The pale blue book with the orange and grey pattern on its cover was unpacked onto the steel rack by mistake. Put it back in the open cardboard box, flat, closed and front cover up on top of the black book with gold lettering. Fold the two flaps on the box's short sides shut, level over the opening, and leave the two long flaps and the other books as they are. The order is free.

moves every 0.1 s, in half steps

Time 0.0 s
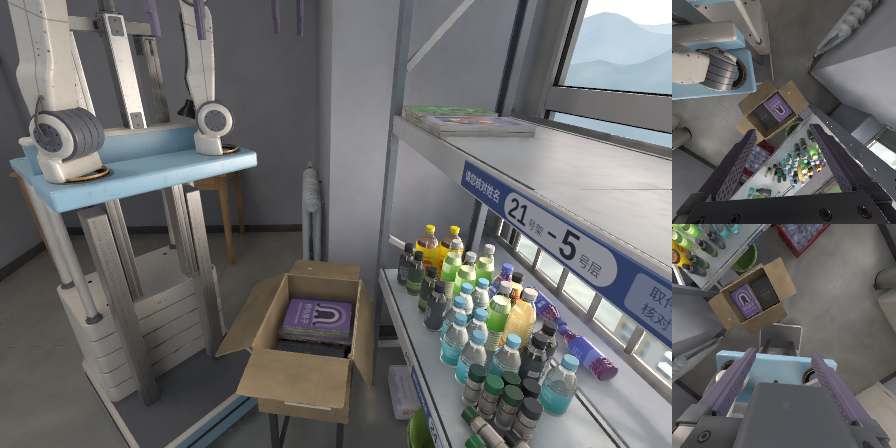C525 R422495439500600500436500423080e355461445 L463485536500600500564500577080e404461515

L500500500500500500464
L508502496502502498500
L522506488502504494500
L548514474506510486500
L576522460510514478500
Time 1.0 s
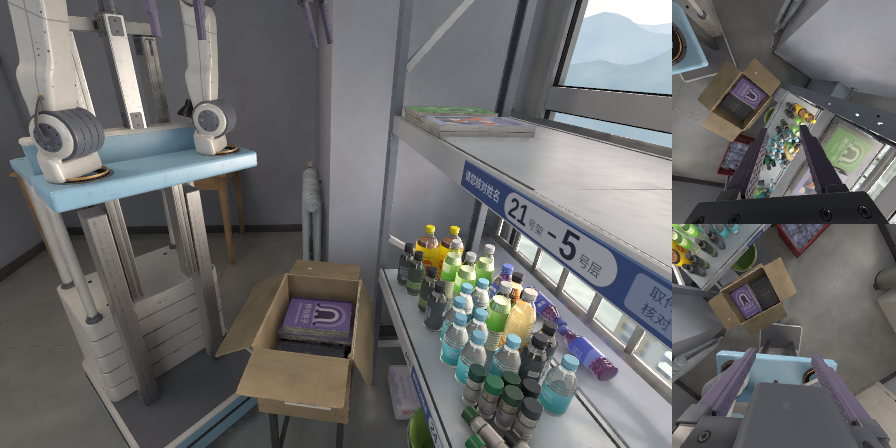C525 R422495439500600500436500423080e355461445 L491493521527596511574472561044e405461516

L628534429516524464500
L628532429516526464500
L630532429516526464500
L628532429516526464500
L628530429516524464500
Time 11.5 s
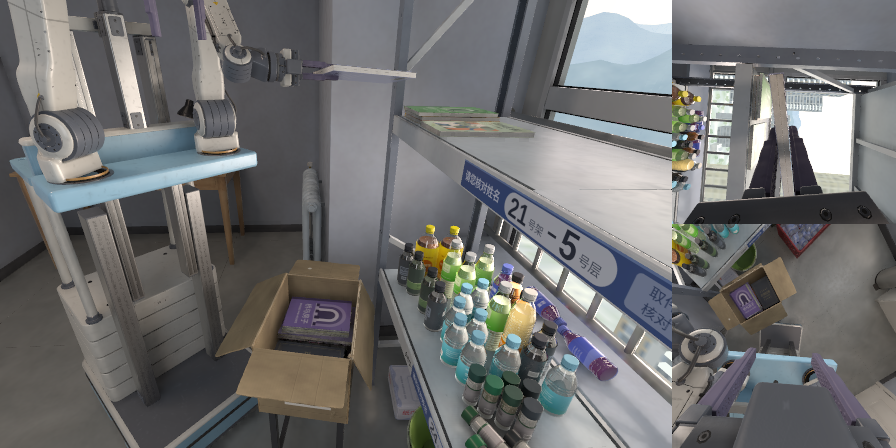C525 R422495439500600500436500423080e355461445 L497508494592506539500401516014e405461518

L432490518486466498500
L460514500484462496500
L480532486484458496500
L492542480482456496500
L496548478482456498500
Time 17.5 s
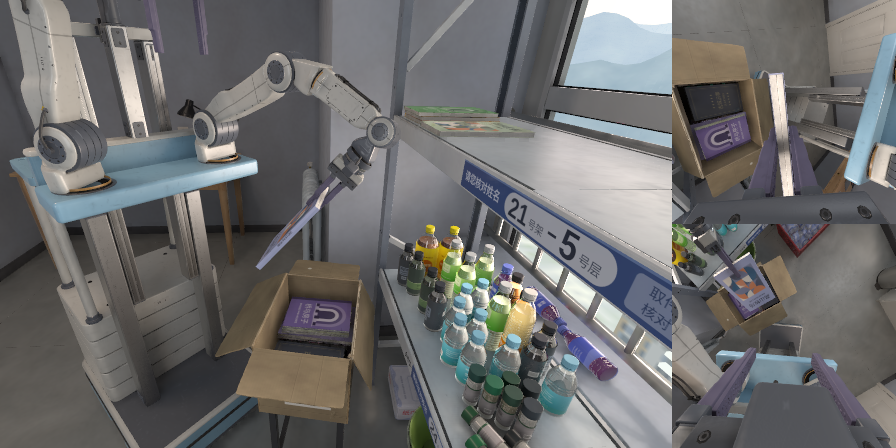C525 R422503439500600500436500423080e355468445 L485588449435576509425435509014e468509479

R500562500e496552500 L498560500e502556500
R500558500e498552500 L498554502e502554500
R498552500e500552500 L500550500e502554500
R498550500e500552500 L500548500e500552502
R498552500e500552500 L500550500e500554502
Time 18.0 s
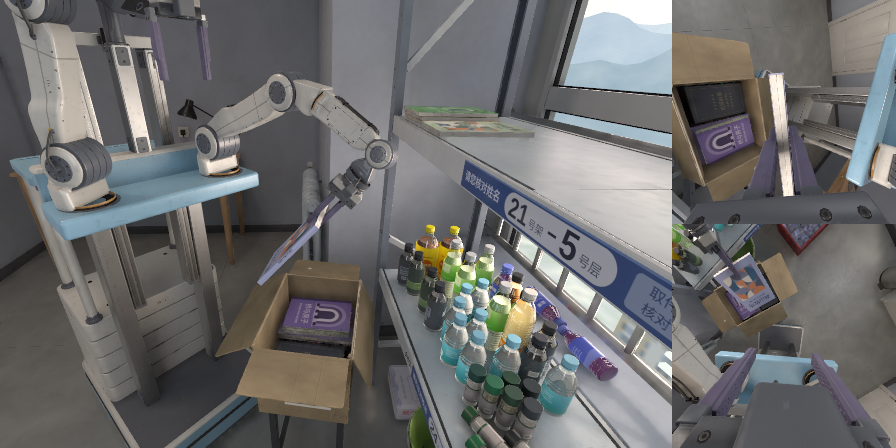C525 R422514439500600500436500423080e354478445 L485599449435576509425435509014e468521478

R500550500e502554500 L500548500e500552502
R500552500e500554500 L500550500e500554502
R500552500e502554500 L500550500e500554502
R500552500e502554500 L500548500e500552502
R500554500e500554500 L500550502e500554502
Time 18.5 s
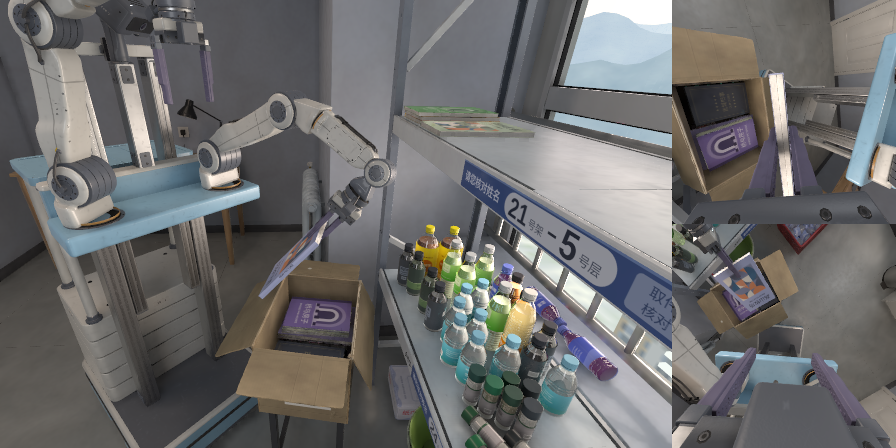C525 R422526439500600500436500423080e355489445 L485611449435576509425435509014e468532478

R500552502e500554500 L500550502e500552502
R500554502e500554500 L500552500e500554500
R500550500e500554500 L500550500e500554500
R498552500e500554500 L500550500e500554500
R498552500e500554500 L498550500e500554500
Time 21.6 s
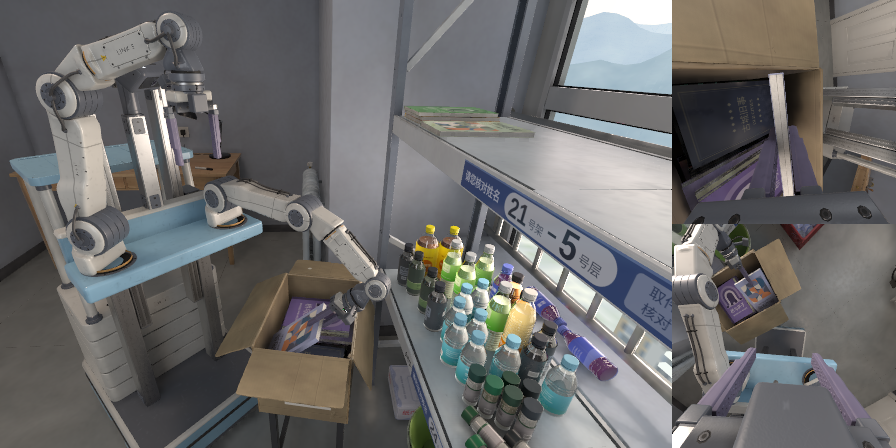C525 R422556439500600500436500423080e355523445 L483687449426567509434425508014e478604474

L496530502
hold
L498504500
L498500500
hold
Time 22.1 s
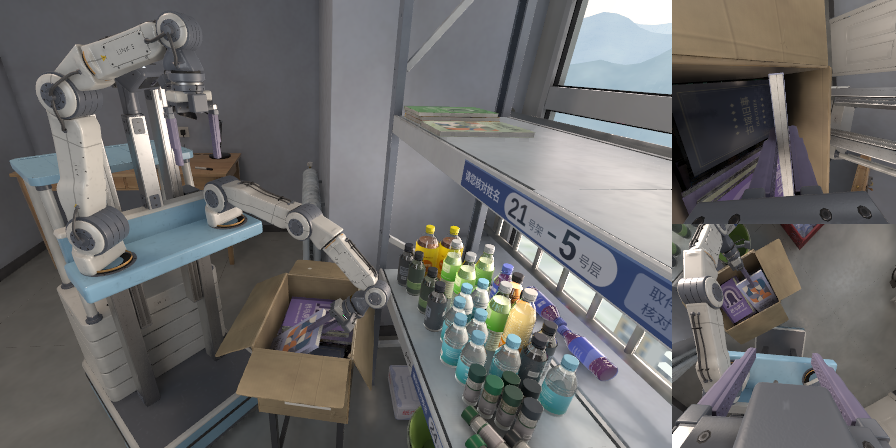C525 R422556439500600500436500423080e355523445 L483691449426566510434425508014e478609474

hold
R498500500500500500460 L496500500498500502540
R500500500500500500460 L496500500498500502540
R500498500500500500460 L498500500500498500540
R500498500500500500460 L500498502500498500525
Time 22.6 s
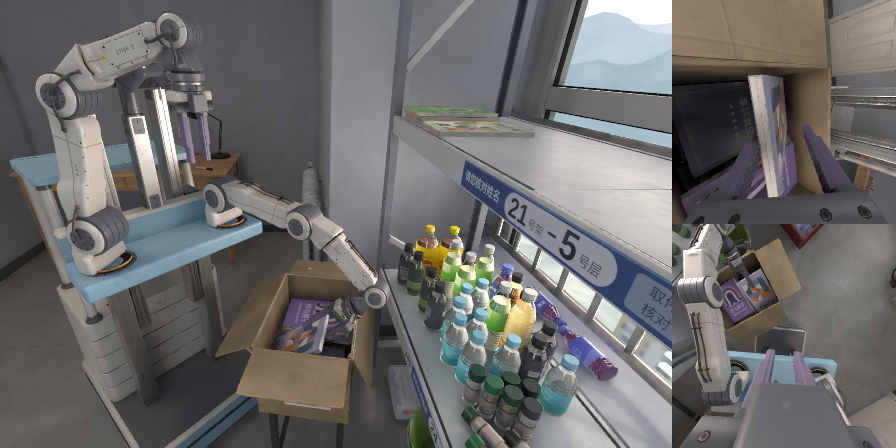C525 R422556439500600500436500423020e355523445 L483691449425566509435425508055e478609474

hold
hold
L500502500
L502510500500500496500
L504522498500500492500
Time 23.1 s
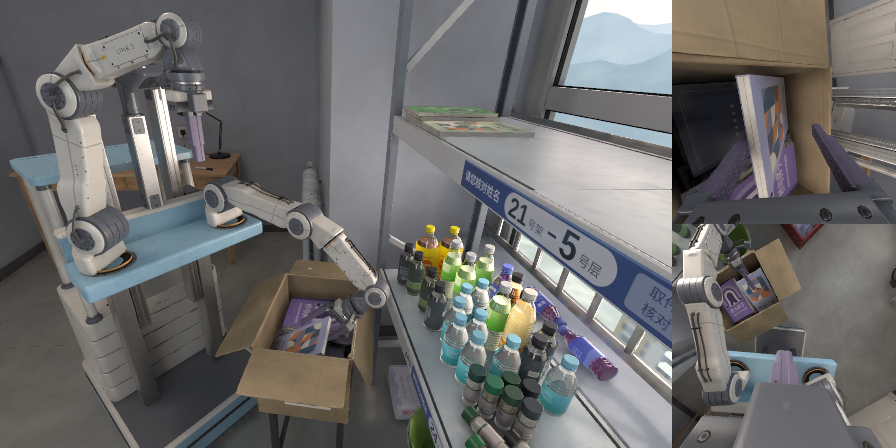C525 R422556439500600500436500423000e356523445 L483692449426566509434425508080e478609475

L508538498498500482500
L512550498496500474500
L516554498494500464500
L520550498494500458500
L524546496494500452500
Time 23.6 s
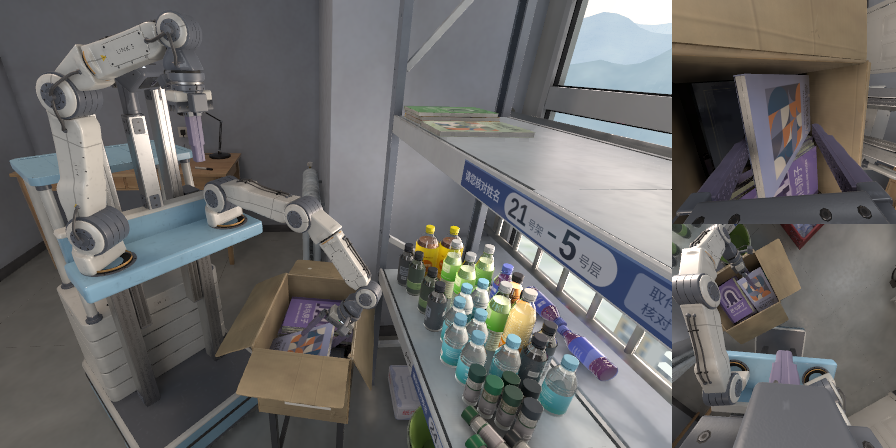C525 R422556439500600500436500423000e356523445 L486702449442581506420441510080e477602473

L528544496494500450500
L530546496494500448500
L530548496494502450500
L526548496494502454500
R500502502 L524546496494500460500
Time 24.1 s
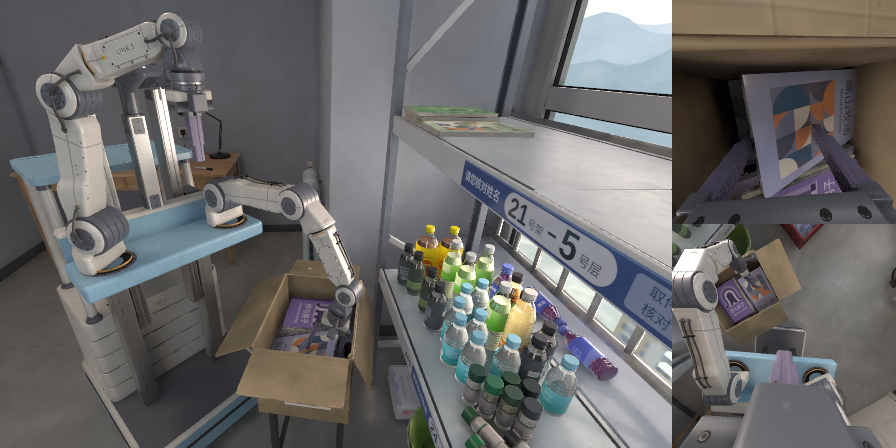C525 R422556439500600500436500423000e356523445 L492712448472596503405472512080e474592471

R500510502504496500500 L520544496496500468500
R498520504512490498500 L518540498496500476500
R496538506520482498500 L514534498498500480500
R494552508528474498500 L512526500498500482500
R494562510534470498500 L510510498498500486500
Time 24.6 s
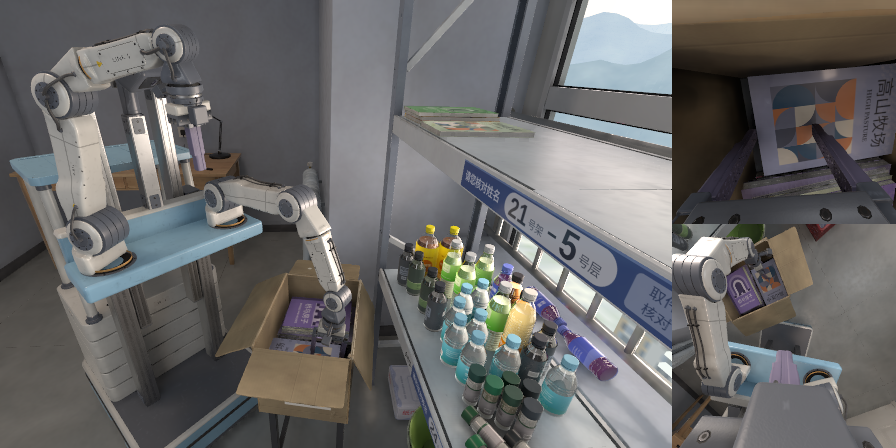C525 R421562440500599512444510418000e353522444 L495719448489599501401489512079e473592468

R492566510538468496500 L508490498498500490500
R494568510538470496500 L504458498500500498500
R494570510538472494500 L498428500500500506500
R498574510540476490500 L492396502502500518500
R500576510542482486500 L488376504504500528500
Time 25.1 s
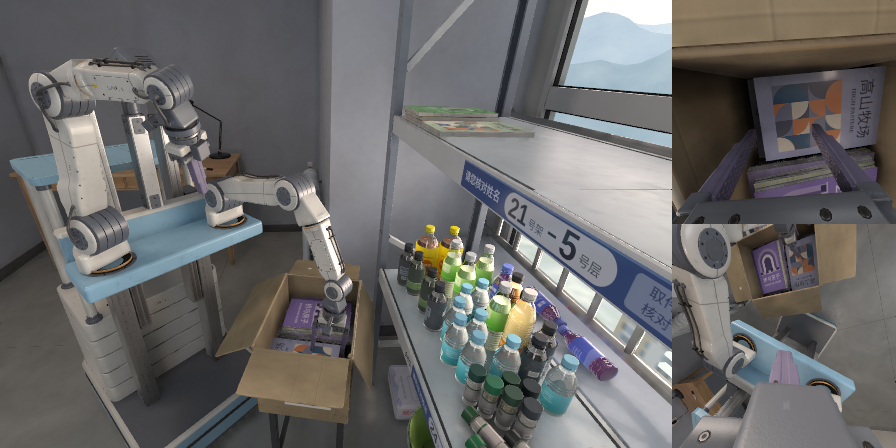C525 R420577442499592539463535414000e353522443 L495707448486599501402486512079e472584470

R500572510540488484500 L486362502506500536500
R502564508536492484500 L486360502506500538500
R502548506528494486500 L486380502504500534500
R502536504520496490500 L488410502502500526500
L492448502502500516500
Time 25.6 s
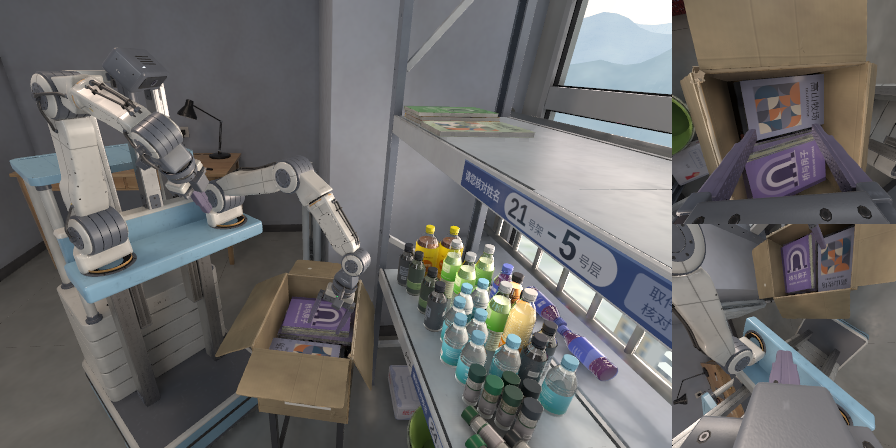C525 R421588443504581558472557423000e355523441 L493683448465593504407464512079e471573474

L496474500
hold
L500498500
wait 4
L502500500
hold
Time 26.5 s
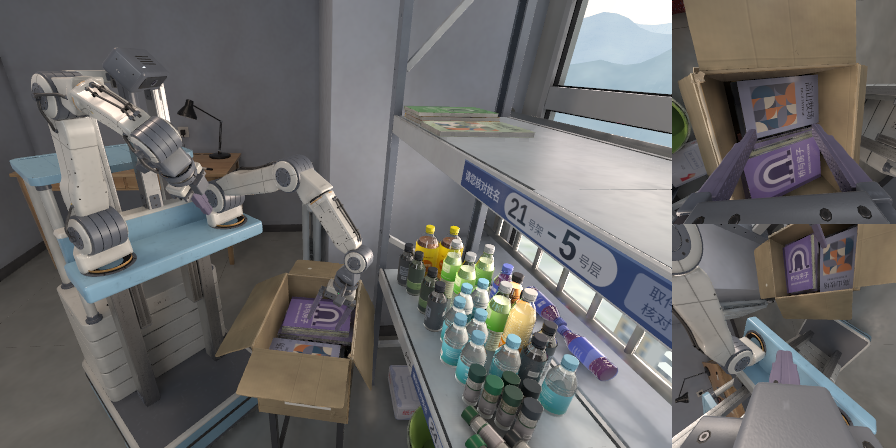C525 R421589443505581559472558423000e355523441 L493681448463593504408462512079e471573475

hold
L500500500
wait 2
R500518494500504500500 L500502516496500500460
R500540488500510498500 L500502538492498498460
R502574476502520496500 L502502574484496494460
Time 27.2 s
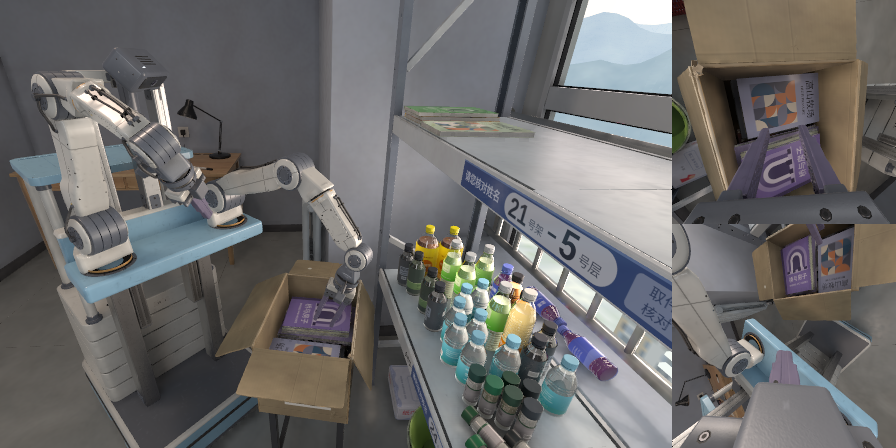C525 R421593442507581559470558424000e355523441 L493682451463593501408463512032e471572476

R504602466502528494500 L501504604478496492460
R506622456500534492500 L501504624474496492468
R506632452500536492500 L501504634474496492500
R504634452500538492500 L501504636474494490500
R504636450500538492500 L501502638472494490500
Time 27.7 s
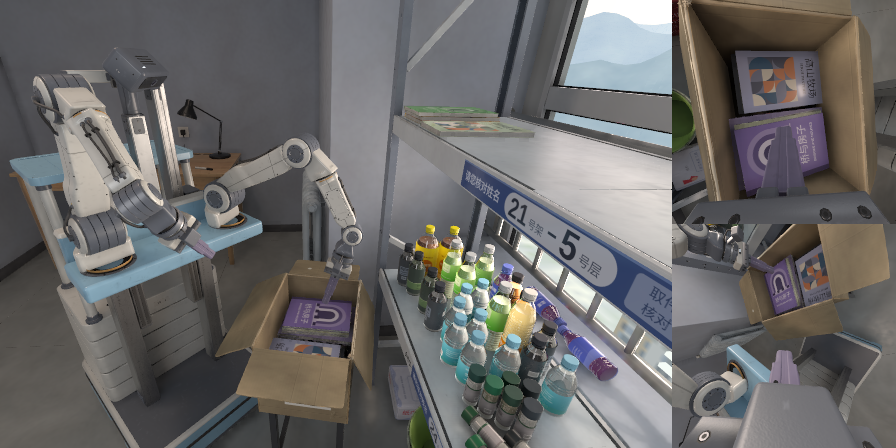C525 R422618433525579557456561434000e360524436 L493683477469594483405472515000e474562496

R506636450500538492500 L501504638472494490500
R506636450500538492500 L501502638472496490500
R504636450500538492500 L501504638474496490500
R502634450498540492500 L501502638472496490500
R502634448498540492500 L501502638472496490500
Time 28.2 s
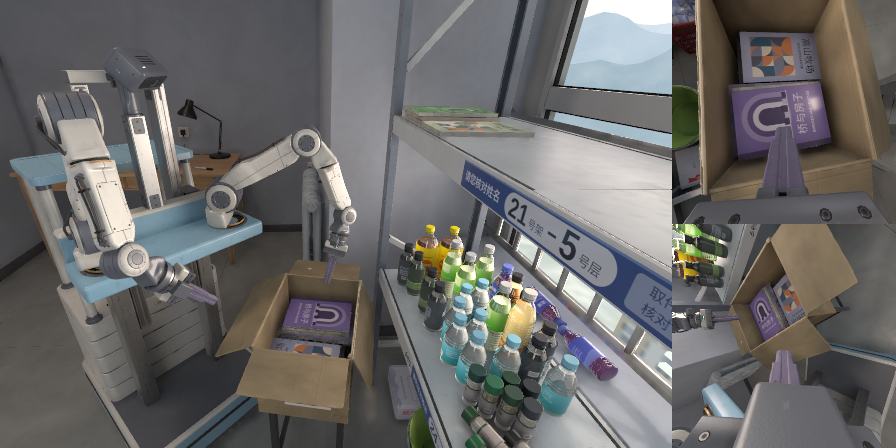C525 R424646423544576548444565449000e372530419 L493683505477590463403481516000e476560522

R502634448498538494500 L501502638472496490500
R502636448500538494500 L501502636472494490500
R502636448500538492500 L501502636472494490500
R506636452498536492500 L501502638472494490500
R514632458498534494500 L501502638474496490500
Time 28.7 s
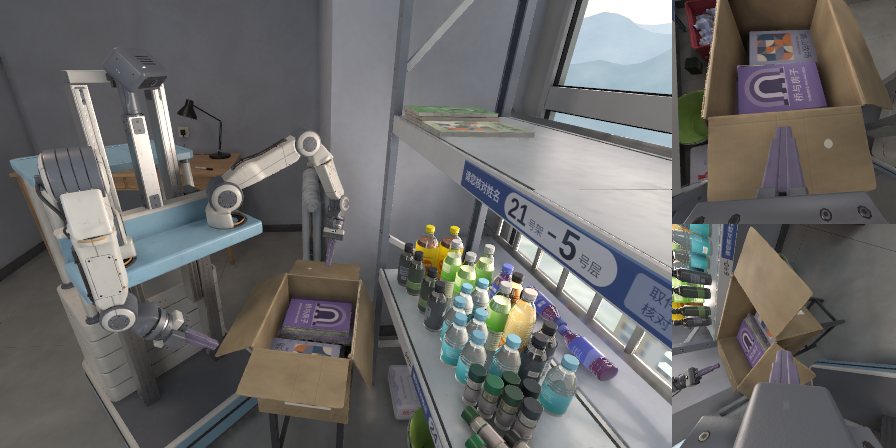C525 R425674413559573535436569465000e384551395 L494683534485582444401492514000e472566549

R532626476498526496500 L501504638474496492500
R548618496498518496500 L501508632474496492500
R564606514 L501532614478496494500
R572592524 L499558590484496494500
R570572524 L502590560
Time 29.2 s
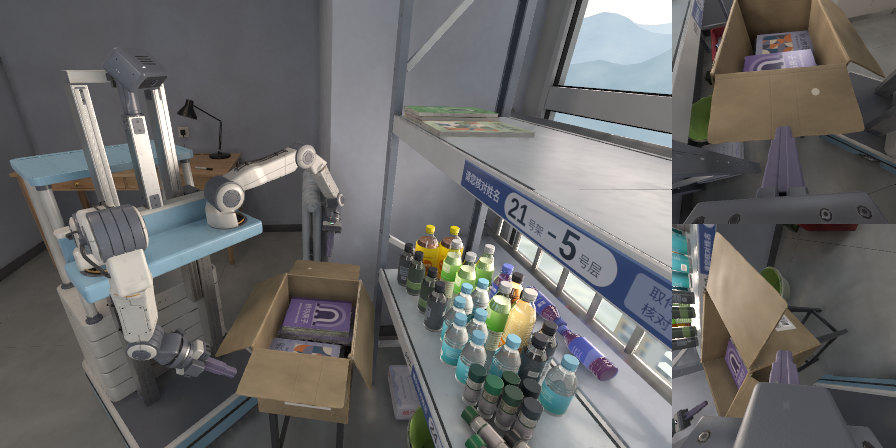C525 R436697414564572528434570471000e400576388 L494689558491572432401499512000e466583569

R562552520 L502610534
R550532512 L500604504
R536516506 L496582478500500500500
R522500502 L494550458
R510488500 L492522448
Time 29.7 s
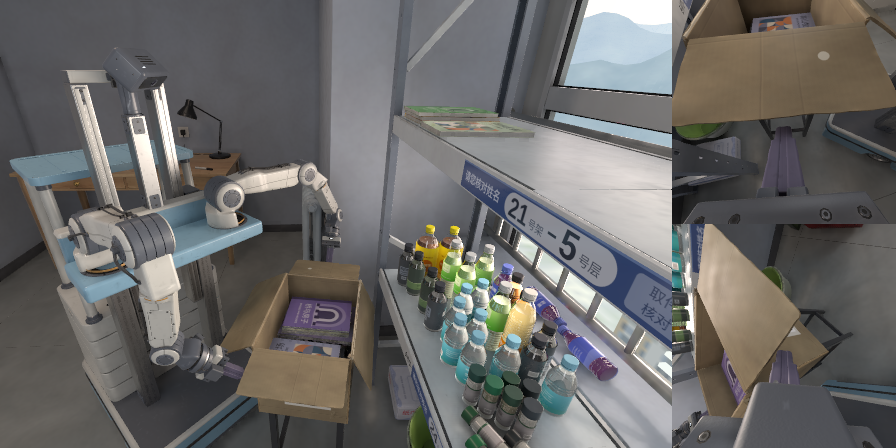C525 R444702416564572528434570471000e408583394 L494707556491572431401500512000e467601572

R504468496 L496488458
R500448494 L498456474
R500424494 L500428492
R502406498 L500408500
R506398510 L498394492
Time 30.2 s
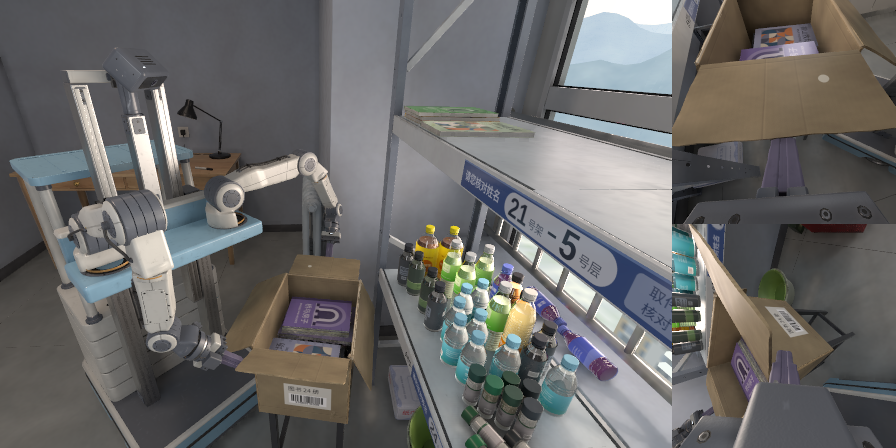C525 R445689415564572528434570471000e405572396 L493695553492572431401500512000e468590570

R514398528 L496386480
R522410554 L494384460
R529426576 L492386440
R529448596 L491396416
R527466608 L487412398
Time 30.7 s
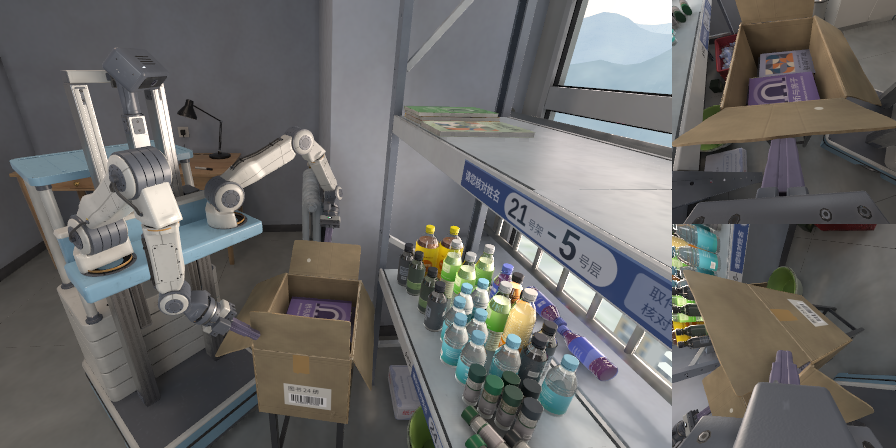C525 R449674426564572528434570471000e403555411 L492675544492572431401500512000e465568562

R521490614 L485438384
R515510612 L483462372
R511530600 L483488368
R507546584 L483512368
R508554566 L485538376
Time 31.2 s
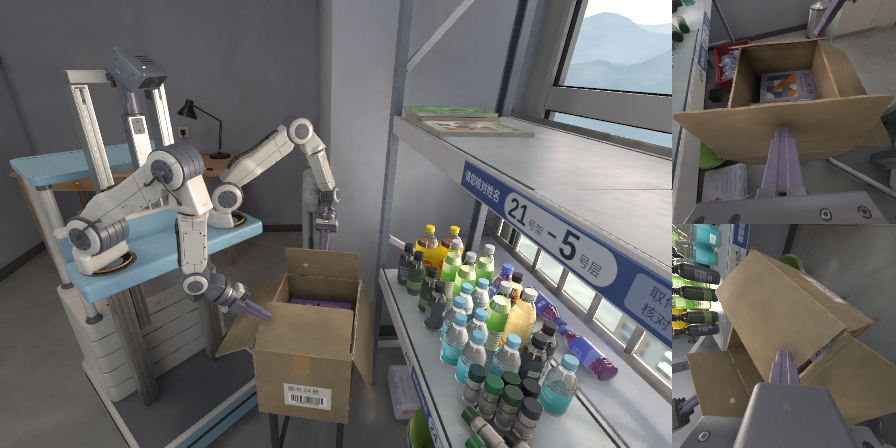C525 R452677449564572528434570471000e412557430 L489668515491572431401500512000e466555547

R506554550 L485558388
R504546534 L489572408
R502538524 L490576430
R502528516 L492568452
R500522512 L496558470
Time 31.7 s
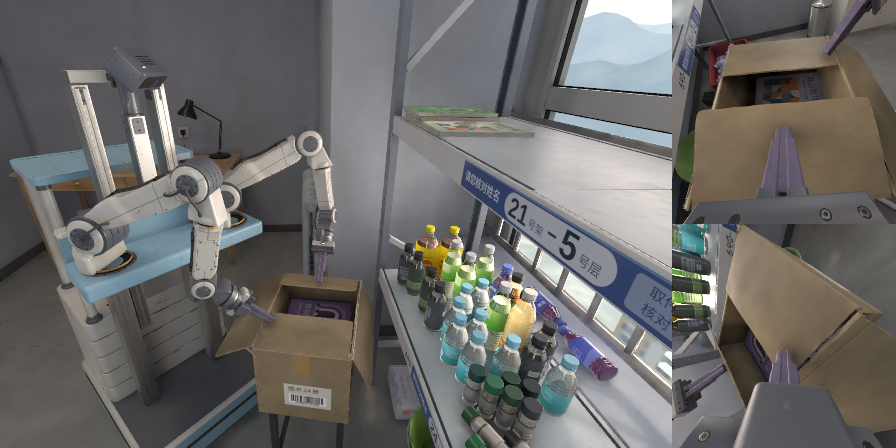C525 R453686456564572528434570471000e420566437 L487682499491572431401499512000e475564538

R502514508 L498542482
R502512506 L500532490
R500508504 L500522496
L500516498
R496488502 L500510500
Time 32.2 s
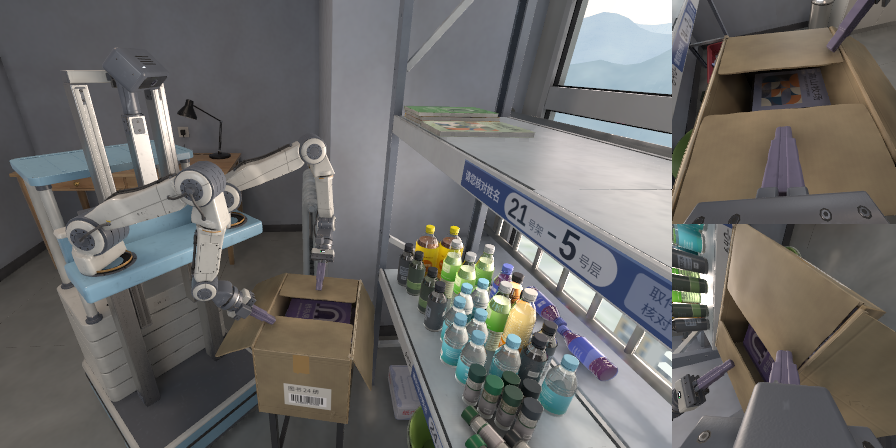C525 R453687457564572528434570471000e421569438 L487688497491572431401500512000e478570537

R492472502 L500504498
R492462502 L500488500
R492462500 L500472500
R494472500 L500462500
L498462500
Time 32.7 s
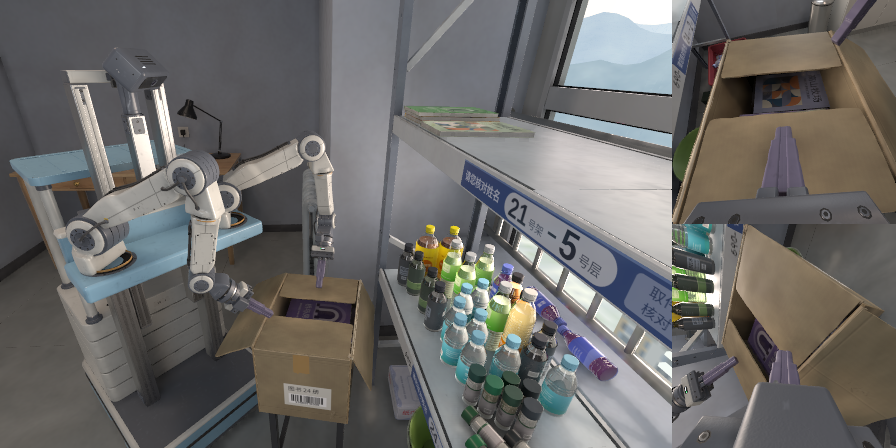C525 R452681457564572528434570471000e418563438 L487684497492572431401500512000e477567537

L498472500
R500500500
hold
hold
hold
R500480500500500500540 L502478506500500500540
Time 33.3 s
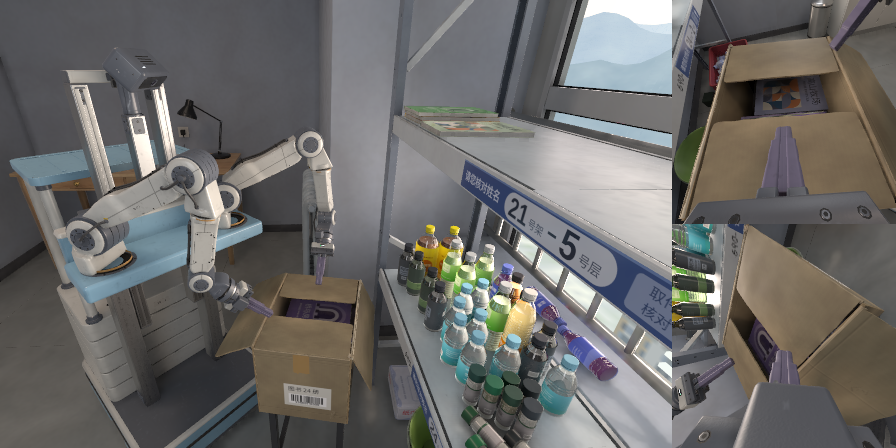C525 R452681457564572528434570471000e417562438 L487681497491572431401500512000e476564536

R500460500500500500540 L502452514500500500540
R500432500500500500540 L504420526500500500540
R500418500500500500540 L504404532500500500540
R500412500500500500535 L504396534
R500416500 L502402532
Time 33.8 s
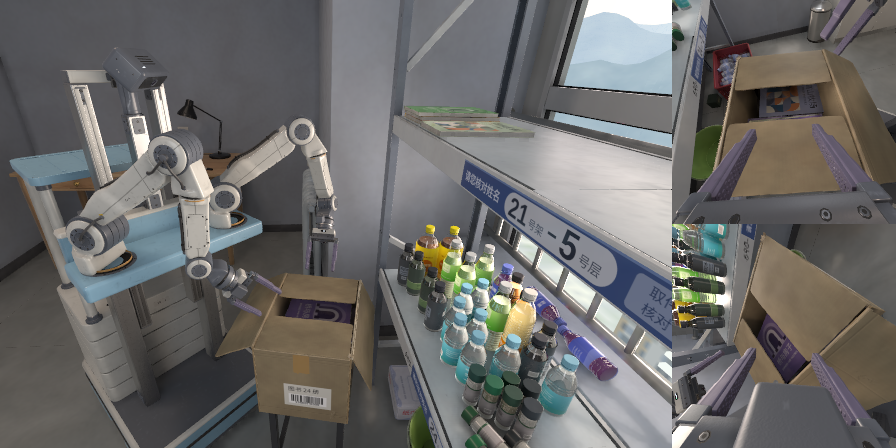C525 R452668457564572528434570471080e408549439 L487666502492572431401500512080e467552537

R500432500 L502420526
R500450500 L502442518
R500472500 L502466510
hold
R498496500
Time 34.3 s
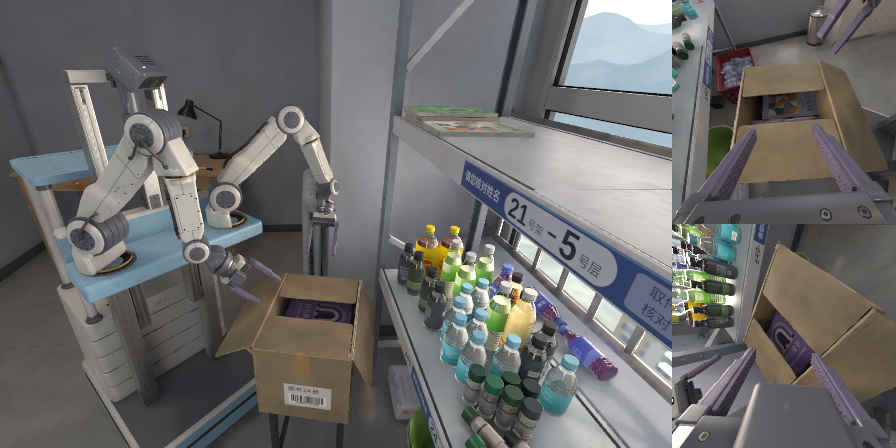C525 R452658457564572528434570471080e399540440 L488655506492572431401500512080e460545537

hold
hold
hold
hold
hold
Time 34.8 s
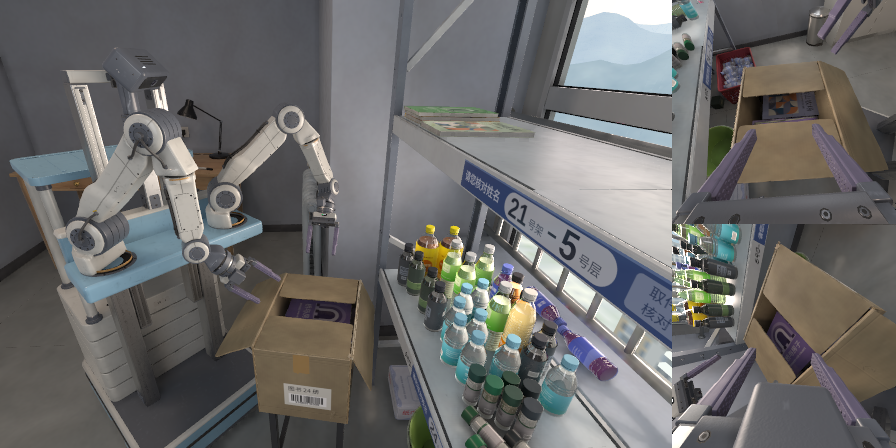C525 R452658457564572528434570471080e399540440 L488655506491572431401500512080e460545537

hold
hold
hold
hold
hold
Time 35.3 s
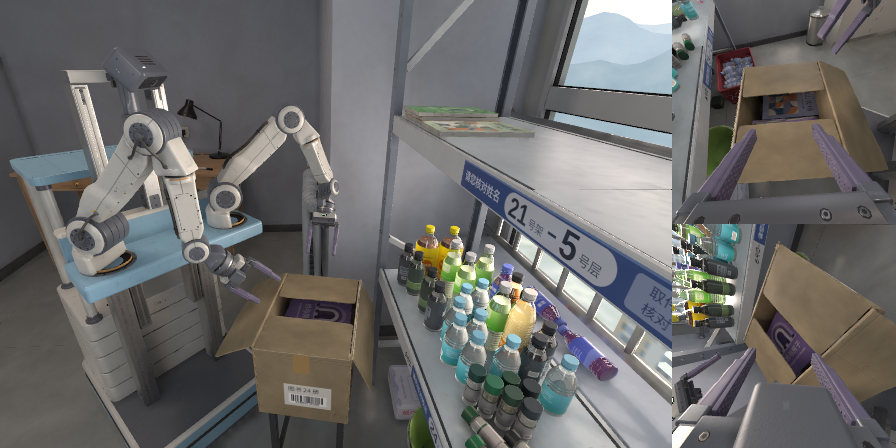C525 R452658457564572528434570471080e399540440 L488655506491572431401500512080e460545537

done
